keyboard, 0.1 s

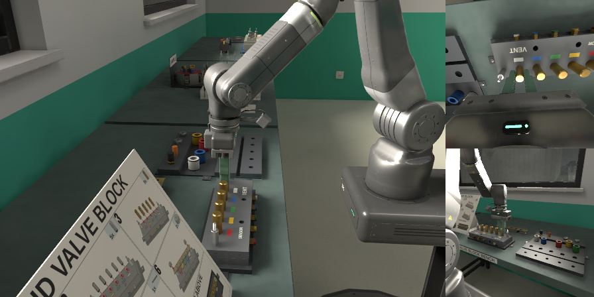R 1 417 799, 0 100 0, -10 0 -100, 17. Base. Camera 1316, 0 40 92, 100 1 0

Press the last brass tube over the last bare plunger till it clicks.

> d1 f4 x17
